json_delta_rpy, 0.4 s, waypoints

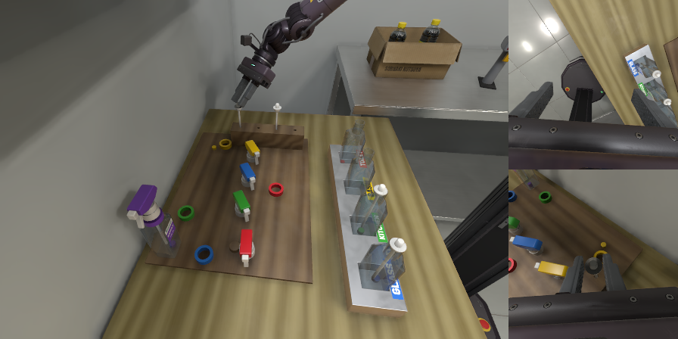R 242 -794 167, 70 -12 -71, -17 -99 0, 26. L 441 -51 386, 0 0 -100, 0 -100 0, 110. Base. Camera 723 -284 562, -52 -49 -70, -67 74 -2

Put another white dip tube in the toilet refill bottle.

{"right": {"position": {"x": -0.2, "y": 0.4, "z": -1.7}, "rotation": {"roll": 0.0, "pitch": 0.1, "yaw": 0.0}}, "left": {"position": {"x": 0.0, "y": 0.2, "z": 0.0}, "rotation": {"roll": 0.0, "pitch": -0.1, "yaw": 0.0}}, "base": {"forward": -0.1, "left": -0.1, "turn_left": 0.0}}
